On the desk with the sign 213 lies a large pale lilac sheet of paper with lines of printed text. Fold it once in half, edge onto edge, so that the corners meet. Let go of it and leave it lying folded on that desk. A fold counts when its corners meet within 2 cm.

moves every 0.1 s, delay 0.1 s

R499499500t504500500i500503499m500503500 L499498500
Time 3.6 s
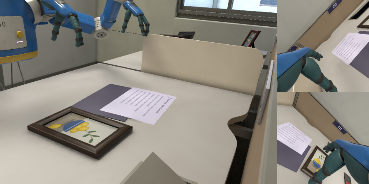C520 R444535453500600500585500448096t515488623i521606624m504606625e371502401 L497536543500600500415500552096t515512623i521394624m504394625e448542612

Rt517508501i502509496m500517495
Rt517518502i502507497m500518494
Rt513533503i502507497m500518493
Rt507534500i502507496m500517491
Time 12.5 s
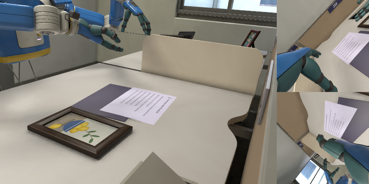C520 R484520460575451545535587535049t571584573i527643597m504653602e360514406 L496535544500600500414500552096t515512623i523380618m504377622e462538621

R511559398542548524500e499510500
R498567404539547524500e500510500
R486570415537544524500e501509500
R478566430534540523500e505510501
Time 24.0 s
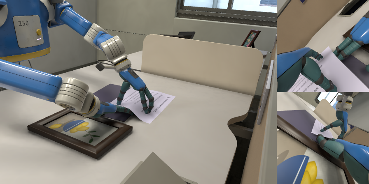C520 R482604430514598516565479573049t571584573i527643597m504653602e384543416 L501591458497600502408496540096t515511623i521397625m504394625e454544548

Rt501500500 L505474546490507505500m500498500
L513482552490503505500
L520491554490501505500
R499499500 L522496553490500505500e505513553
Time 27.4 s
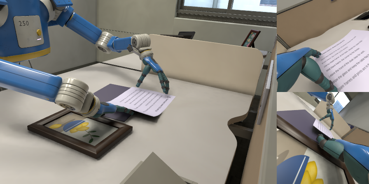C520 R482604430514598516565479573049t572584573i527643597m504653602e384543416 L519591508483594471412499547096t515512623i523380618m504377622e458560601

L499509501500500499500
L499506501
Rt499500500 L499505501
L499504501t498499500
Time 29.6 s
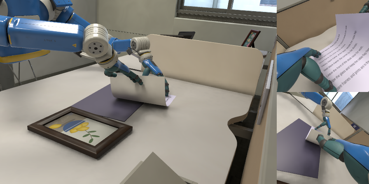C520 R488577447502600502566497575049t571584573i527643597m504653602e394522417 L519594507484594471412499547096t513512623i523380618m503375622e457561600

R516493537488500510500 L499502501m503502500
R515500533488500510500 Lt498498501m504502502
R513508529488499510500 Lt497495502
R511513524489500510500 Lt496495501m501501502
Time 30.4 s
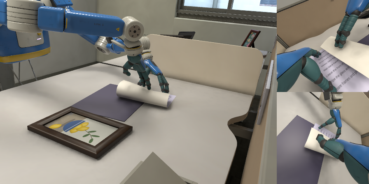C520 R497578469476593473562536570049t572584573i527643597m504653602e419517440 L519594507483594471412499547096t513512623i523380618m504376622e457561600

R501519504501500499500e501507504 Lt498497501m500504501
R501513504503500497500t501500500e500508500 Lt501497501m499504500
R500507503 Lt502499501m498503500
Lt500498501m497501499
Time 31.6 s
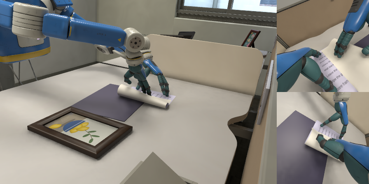C520 R498588472476593473562536570049t572584573i527643597m504653602e420521442 L519594507484594471412499547096t515513623i523380618m503374622e457561600

Lm499502499
Lm494501498
Rt501500500 Lm491501498
R501499503500499499500 Lm491501499
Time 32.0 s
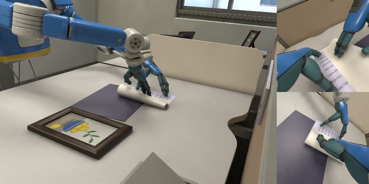C520 R498588472476593473562536570049t571584573i527643597m504653602e420521442 L519594507484594471412499547096t516514622i523380618m507377622e457561600

R503500508501499499500 Lm493501501
R505500513 Lm498502504
R506501515501500499500 Lm503505505
R506501514501500499500 L500497501m508505505
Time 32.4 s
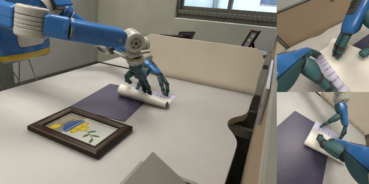C520 R500588474477594474562535570049t572584573i527643597m504653602e421521443 L519594507484594471412500547096t515513623i523380618m499377621e457561600

R504501508501500499500 L499488501m511505503
R502500507501500499500 L498483500m511504501
R503500510501500498500t499500500 L498486500m502498498
R504499515 L498493500m495496497
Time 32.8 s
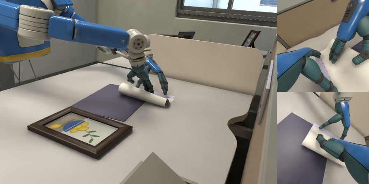C520 R502589478478594475562534571049t572584573i527643597m504653602e422522446 L519592508484594471412500547096t515513623i523380618m509381625e457560601

R504499512501500499500 Lm494496497
Rt500499500
Rt499500500 Lm498499499
R498499499t501500500
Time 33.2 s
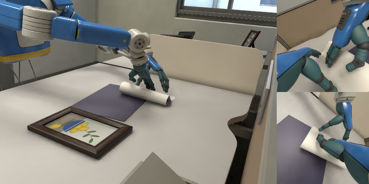C520 R504589483479595476563532571049t571584573i527643597m504653602e424523448 L519589508484594471412499547096t515513623i523380618m505377622e458559601

R498498500
R499498502
R501499506
R502500509501501500500 L499499499
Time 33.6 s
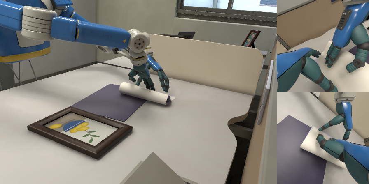C520 R504589483479595476563532571049t572584573i527643597m504653602e424523448 L519589508484594471412499547096t515513623i523380618m504377622e458559601

R502500507
R500499504
hold
Rt499500500
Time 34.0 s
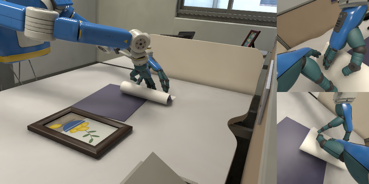C520 R505590485479595477563531571049t572584573i527643597m504653602e425523450 L519589507484594471412499547096t515513623i523380618m504377622e458559601

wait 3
R498498499 L499499499
Rt501500500
hold
hold
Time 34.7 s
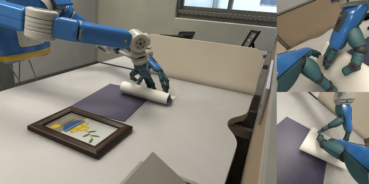C520 R504589485479595477563531571049t571584573i527643597m504653602e425523450 L519590507484594471412499547096t515513623i523380618m504377622e458559600

R497499501
R496499501500499499500
R495499501
R495499500
R496498500
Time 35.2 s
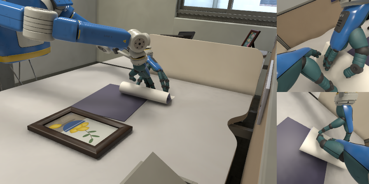C520 R504590486480595477563530572049t572584573i527643597m504653602e424523449 L519590507484594471412499547096t515513623i523380618m504377622e458559600

Rt499500500
hold
hold
Rt500499500
Rt499500500 L497502500
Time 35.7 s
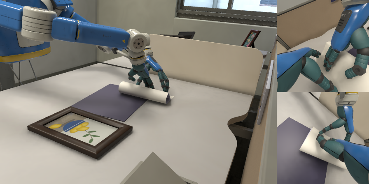C520 R503590486480595477563530572049t571584573i527643597m504653602e424523448 L519590507484594471412499547096t515513623i523380618m504377622e458559600

Rt501500500 L493508502501501499500
R499499500 L491512502501502499500
L494512502
L497509500
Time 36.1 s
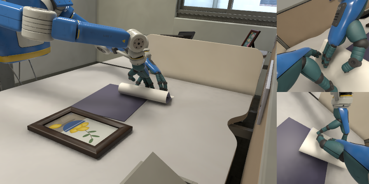C520 R503590486480595477563530572049t572584573i527643597m504653602e424523448 L517593508484595472412500548096t515513623i523380618m504377622e457561601

L499507500
Lt498498501
L498506500t497495501m500499501
Lt496496501
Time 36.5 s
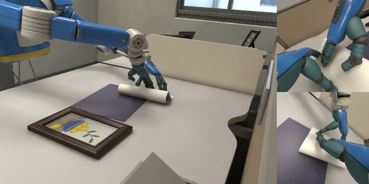C520 R503589486480595477563530572049t572584573i527643597m504653602e424523448 L517594508484595472413500549096t516513623i523380618m504377621e456562601

Rt499500500 Lt494500499m499499501
Lt491505497
R500497498500501500500t504491507i497483515m500477517 L499507500t491503497m499501500
R498485494502506499500t506469526i494460528m500452523 Lt492501498
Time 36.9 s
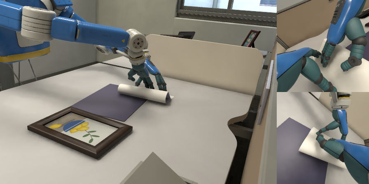C520 R503589486480595477563530572049t571584573i527643597m504653602e424523448 L516594508484595472412500548096t514513622i523380618m504376622e456562601

R496472489504511498500t491443543i495470522m500464518 L499506501t494500499m499501498
R495468489506515497500t457425542m500475507
R497473493506517497500t443439525i499493503m500492501 L499505501m499500499
R498480496507519497500t457460506e489489483
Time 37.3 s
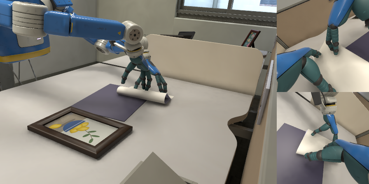C520 R501580482480597485574525563078t552515623i521608623m505607626e420519442 L517594507484595472412500548096t511515621i523380618m504377620e456562601

R499485498507519496500 L499504502
R499490498507519496500t489492498m500501500
R499494499507518496500 Lt495499500m501501503
R501496501507518496500 Lm502504504
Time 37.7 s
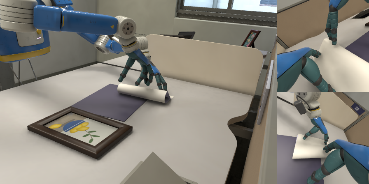C520 R501575482483599499589516544096t518488623i521606624m505606625e415516435 L516594507484595472413499548096t510515621i523380618m503376620e456561601

R503497503507519496500 Lt493500499m502505505
R506497505507519497500 Lt492501498m501504503
R507497505507519497500e499496498 Lt491500499m499503502
R508498506507519496500 Lt492499499m497502499
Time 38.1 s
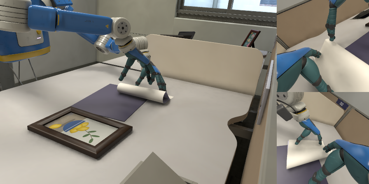C520 R503574484489599512597508521096t515488623i521606624m505606625e412516432 L517594507485595472412500548096t506516620i523380618m506378624e456561601

R507499506507519496500 Lm497498497
R507499505507519496500 L499505502m498499498
R506501504506519496500 L499504502m499498498
R506503503506518496500 Lm499498499
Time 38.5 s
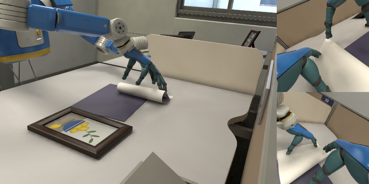C520 R506574486497598521600503500096t515488623i521606624m505606625e412515431 L517594507484595472412500548096t503517619i523380618m504377622e456562601

R506506502507518496500 Lm500498499
R505509501507518496500 Lt495498500m500500501
R504512501506517497500 Lt495497500
R503519500504511498500 Lt494497500
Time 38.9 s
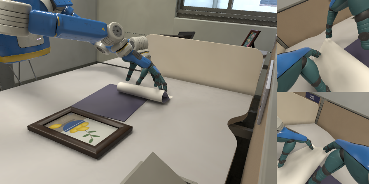C520 R508576487509595529597499475096t515488623i521606624m505606625e412518431 L516594507484595472413499548096t501517619i523380618m504375621e456562601

R501526499e502516504 Lm501502501
R499529497e501514503 Lm501503501
R498527497 Lm500505502
R497523498
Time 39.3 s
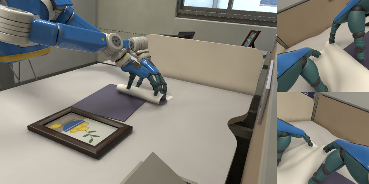C520 R509587486513594531594498466096t515488623i521606624m505606625e412524432 L517594508484595472413500548096t496516618i523380618m505376621e456561601

R498517498 L498504500m499505502
R499510498 Lm498505502
hold
R499495499m499500500 L499504501m498505502
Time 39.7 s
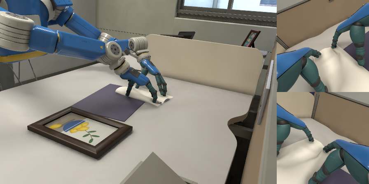C520 R509593486513594531594498466096t515488623i521606624m505606625e412528432 L517594507485595472413500548096t496516618i523380618m504377622e456562601

R499488498 L499504501
R497486493
R495491490
R495501490 Lm499504502
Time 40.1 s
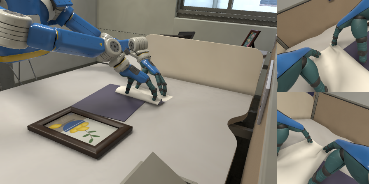C520 R508589484513594531594498466096t515488623i521606624m504606625e411526431 L517594507485595472413500549096t496517618i523380618m504377622e456562601

R497508494
R499508497
Lm500503502
hold
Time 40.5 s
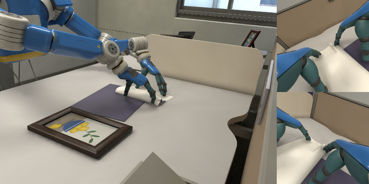C520 R507591481513594531594498466096t515488623i521606624m504606625e409527429 L517594507485595472413501549096t496517618i523380618m504377622e456562601

Lm500503501
hold
Lm500502500
Lm499502500
R500500501 Lm499502500
R501500501
Lm498502501
hold
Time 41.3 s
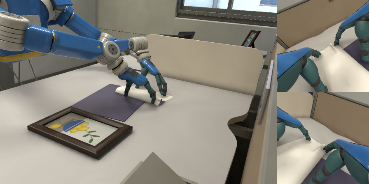C520 R507592482513594531594498466096t515488623i521606624m504606625e409527430 L517594508484595472413500549096t496517618i523380618m504377621e456562601

Lm498502502
Lm498502503
R499493500 Lm499502503
R499484499500501500500e499488497
R498479504500504500500 Lm500502501
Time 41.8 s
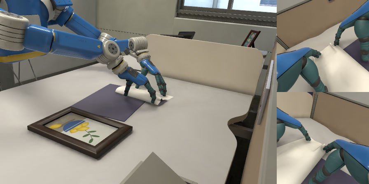C520 R507591482513594531594498466096t515488623i521606624m504606625e409527430 L516594508485595472413501549096t496516618i523380618m504377623e456562602

R497484514500509500500 Lm500502499
R497491521500511500500 Lm500499497
R499495519500510500500 Lm500498497
R499497513500506500500
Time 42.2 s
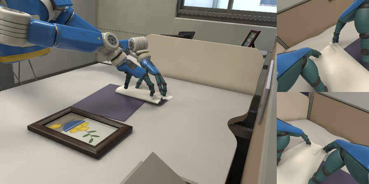C520 R506585487517594530590498456096t515488623i521606624m504606625e411524431 L517594508485595472413500549096t496516618i523380618m504376621e456562601

Lt498497501m499500500
Lt497496500m500501501
Lm500502502
Lm500504504
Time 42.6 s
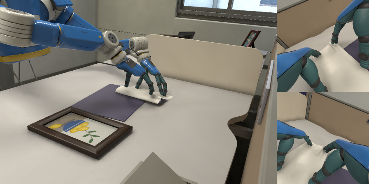C520 R506585489518594529588498453096t515488623i521606624m504606625e413525433 L516594508484595472413499549096t495516618i523380618m504375620e456562601

Lm500506505
Lm500507505
Lm500508504
Lm499508502
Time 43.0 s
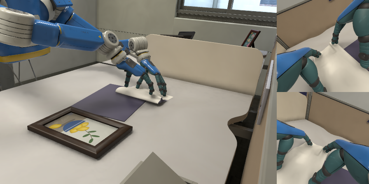C520 R506585489518594529588498453096t515488623i521606624m504606625e412525433 L517594508485595472412501548096t494515617i523380618m505376623e456562602

Lt500497501m498503500
Lm498500498
Lm497499497
Lm497499497
hold
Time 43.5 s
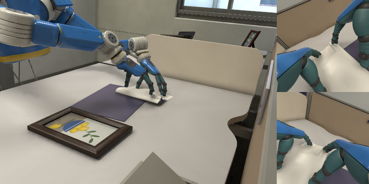C520 R506585489518594529588498453096t515488623i521606624m504606625e412525433 L517594508485595472413500549096t494515617i523380618m504376621e456562601

Lm500500501
Lm502503504
R500502500 Lm504507506
R499511498 Lm505507506
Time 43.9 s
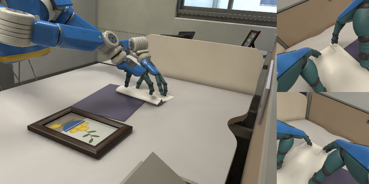C520 R506585489518594529588498453096t515488623i521606624m504606625e412525433 L517594508484595472413500549096t494514617i523380618m503375620e456562601

R498520496 Lm504508505
R497523495 Lm501507503
R497521495 Lm496505501
R497516496 Lm492500498
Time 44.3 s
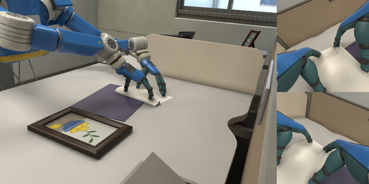C520 R506591488518594529588498453096t515488623i521606624m504606625e412529433 L517594508485595472412501548096t494515618i523380618m508378624e456562602

R497513496 Lm489496495
R497509497500501501500 Lm488495494
Lt499498501m493497496
R498507498t496500500 Lm503500500
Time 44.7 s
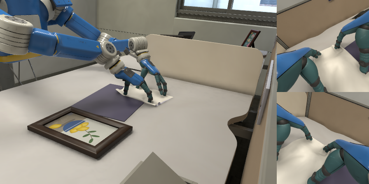C520 R505593487519594529588497453096t518488623i521606624m506606625e411531432 L516594508485595472413500549096t494513618i523380618m499376620e456562601

Rt495500500 L500505500t499498500m508502503
Rm497500501 Lm507503504
Rt494499499
Rt493499499m496499501 Lm504505503
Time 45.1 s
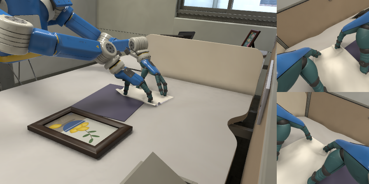C520 R505593487519594529588497452096t518488623i521606624m506607625e411531432 L516594508484595472413499549096t494514618i523380618m502374620e456562601

R499507498 Lm505507504
Rt493499499m496499500 Lt500499501m505508504
R498502497500500502500 Lm503508504
R498495496500499503500t493499499 Lm499507503
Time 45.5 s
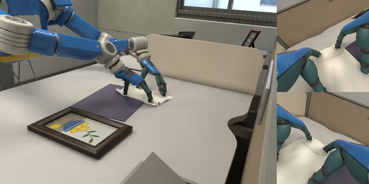C520 R505593487519594529588497452096t517488623i521606624m505607625e411531432 L517594508485595472412500548096t495514618i523380618m507377623e456562601

R497491494 Lm495505501
R497490493 L498505500m492503499
Rt503501501 Lm490501498
Rt505501501 L498504501t499497501m489499498
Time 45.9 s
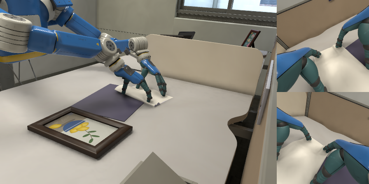C520 R504591486517594529588499453096t510487622i521606624m502606625e410529431 L517594507485595472413501549096t494515618i523380618m505379623e456562601

R500498500m502500500 Lt499497500m492497498
Lm498496500
Rm502500500 Lt499498500m506499502
Lm512503504
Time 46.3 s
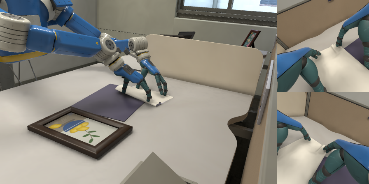C520 R504590485517594529588499453096t514488623i521606624m503606625e410528430 L516594507485595472413500549096t493514618i523380618m497376620e456562601

Lm512506505
Lm511507504
Lt499498501m500503500
Lt500498501m494500499
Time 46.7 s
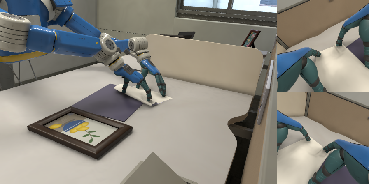C520 R504590485517594529588499453096t515488623i521606624m504606625e410528430 L517594508485595472412500548096t493514617i523380618m511377624e456562601

L499504501m493499498
Lm492498498
Lm491499498
Lm491501499
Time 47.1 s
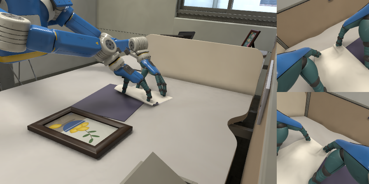C520 R504590485517594529588499453096t515488623i521606624m504606625e410528430 L517594507484595472413500549096t493514618i523380618m506376622e456562601

Lm494503500
Lm499504503
Lm505506504
Lm509507506
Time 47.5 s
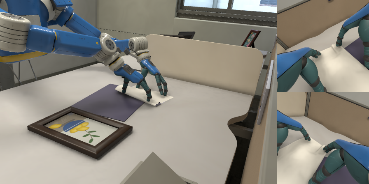C520 R504590485517594529588499453096t515488623i521606624m504606625e410528430 L517594507485595472413500549096t493515618i523380618m499375620e456562601

R500501501500502500500 Lm511509505
R501504503500506499500 Lm510509504
R501508504500508499500 Lm504506502
R500511503 Lm496501499
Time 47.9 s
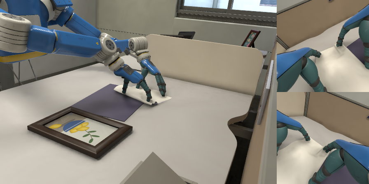C520 R504591485518594529587499450096t515488623i521606624m504606625e410529431 L517594508485595472412500548096t494515618i523380618m511380624e456562601

R500512500 Lm488496496
R499511499 Lm488493494
R499511499 Lm488493494
R499509500 Lt499498500m495497497
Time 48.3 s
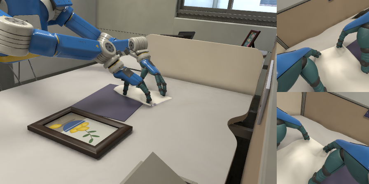C520 R504593486521594528584497446096t515487623i521606624m505606625e411532432 L516594508485595472413500549096t493514618i523380618m502376620e456562601

R499508500 Lm503501502
Rm498501501 L500505500m506503504
Lm506503504
Lm506506504
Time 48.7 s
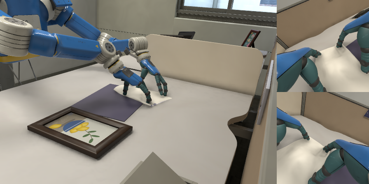C520 R504593486521594528584497446096t516487623i521606624m505606625e411532432 L516594508484595472413499549096t493514617i523380618m501373619e456562601

Rm498502501 Lt500498501m507509505
Lt501498501m505511505
R500501500m497502500 L500498501m502510504
R500491500t499500500 L500489500m497507502
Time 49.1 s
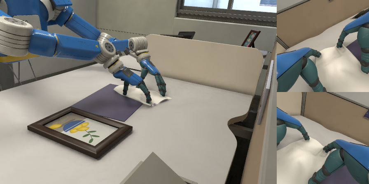C520 R504593486521594527584497446096t516488623i521606624m505606626e411532432 L516594508485595472412500548096t493514617i523380618m508378623e456562601

R500474499t499500500 L500474500t501499501m492503499
R498456499e500474494 L499459500m493495497
R489448499m501499500 L494451504m498493497
R479450500m502499500 L488452508m501494498
